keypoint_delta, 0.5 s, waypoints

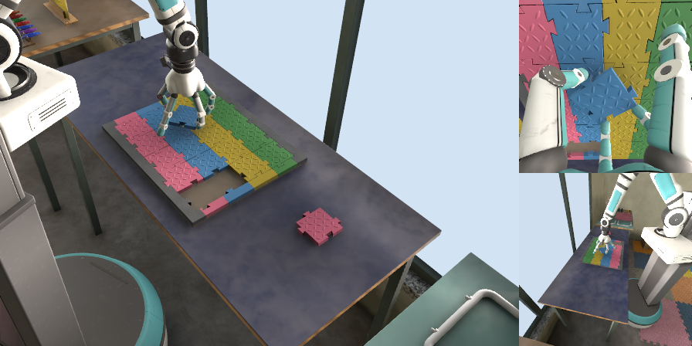R -168 870 1116, 0 100 1, 96 0 -26, 93, tips 0 -54 147, 106 -34 135, 32 44 147, -32 44 147, -106 -34 135. Base. Camera 938, 2 70 71, 100 -3 0

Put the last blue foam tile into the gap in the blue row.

R572504373525502533479500461t500502500i501500499m498498500r501499499l498499498
